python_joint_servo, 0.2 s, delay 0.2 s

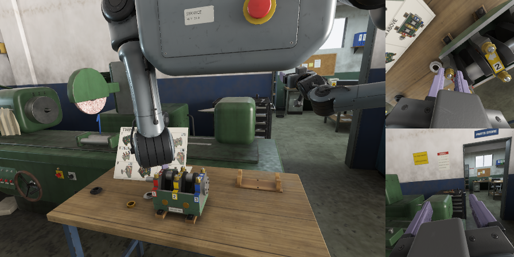R joints 20 54 -64 125 55 -19 23, 535 -207 1333, 97 16 19, 14 -98 10, 80. L joints -15 -12 30 113 -40 -95 -40, 296 329 973, 0 0 -100, -75 -66 0, 25. Torso joints 676. Base. Camera -452 -54 1370, 92 29 -28, 29 -96 -5
right.servo_j([0.347, 0.945, -1.109, 2.178, 0.964, -0.328, 0.397])
right.gripper.move(0.080)
left.servo_j([-0.264, -0.216, 0.525, 1.969, -0.707, -1.655, -0.702])
left.gripper.move(0.025)
torso.move(0.676)
base.move(0.000, 0.000, 0.000)

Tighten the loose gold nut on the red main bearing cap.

left.servo_j([-0.320, -0.166, 0.408, 1.999, -0.377, -1.649, -0.108])
